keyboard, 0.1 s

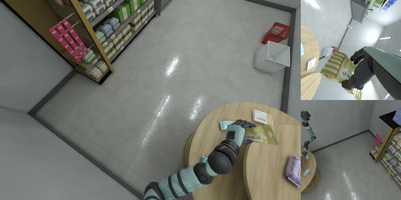R 464 512 27, 97 22 0, 0 -1 100, 55, tips 15 10 125, 24 82 126, 5 79 126, -13 76 122, -34 74 109. Base. Head 0 69. Camera 897, 0 93 36, 100 0 0

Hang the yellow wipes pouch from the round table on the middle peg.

> a1 w1 x15
